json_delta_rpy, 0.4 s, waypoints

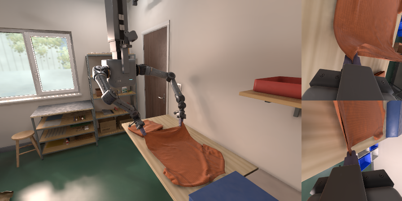R 411 -29 920, 68 3 -73, 72 -18 67, 3. L 511 373 919, 30 -44 -85, -21 -90 39, 7. Base. Camera 1376 -764 1587, -73 62 -27, 65 76 -2

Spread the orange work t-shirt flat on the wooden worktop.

{"right": {"position": {"x": -37.6, "y": 8.5, "z": -44.8}, "rotation": {"roll": -1.1, "pitch": 1.2, "yaw": -0.5}, "grip": 0.00}, "left": {"position": {"x": -38.1, "y": 9.9, "z": -44.9}, "rotation": {"roll": -1.2, "pitch": 3.1, "yaw": -2.6}, "grip": 0.00}, "base": {"forward": -0.1, "left": 0.1, "turn_left": 0.0}}
